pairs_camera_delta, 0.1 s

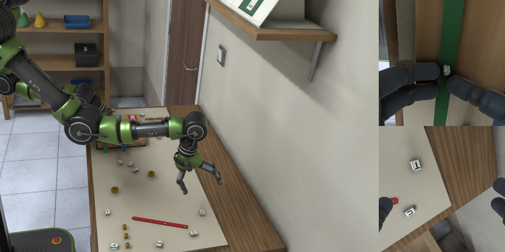R 41 201 1237, 39 79 48, 92 -35 -18, 107, tips 0 -63 146, 12 61 147, -12 61 147. L -379 60 1606, -9 86 51, 96 -6 27, 7, tips 0 13 128, 12 -11 131, -12 -10 131. Base. Camera 957, 10 -86 -51

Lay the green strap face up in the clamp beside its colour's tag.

R: position x=-6 y=+8 z=+1 rotation rx=+0.2 ry=-5.8 rz=-1.1 grip=-20 thumb thumb_x=+0 thumb_y=+11 thumb_z=+0 index index_x=+0 index_y=-11 index_z=+0 middle middle_x=+0 middle_y=-11 middle_z=+0 | L: position x=+0 y=-15 z=+1 rotation rx=+0.2 ry=-1.3 rz=-0.7 grip=+11 thumb thumb_x=+0 thumb_y=+7 thumb_z=+1 index index_x=+0 index_y=-8 index_z=+0 middle middle_x=+0 middle_y=-8 middle_z=+0 | base forward=+0 left=+0 turn_left=+0.0
